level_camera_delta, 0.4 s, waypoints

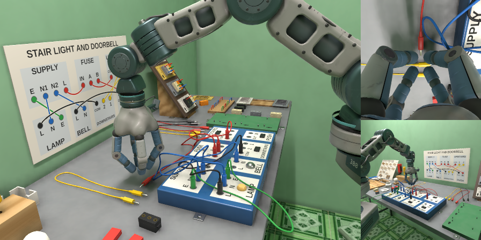R -118 329 606, 0 100 0, 31 0 -95, 20, tips 0 -20 158, 20 0 158, 0 20 158, -19 0 158. Base. Camera 396, -2 33 94, 100 5 0

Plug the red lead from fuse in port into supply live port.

R503542514475494512501t500500500i501500500m500501500r499500500 B500500500
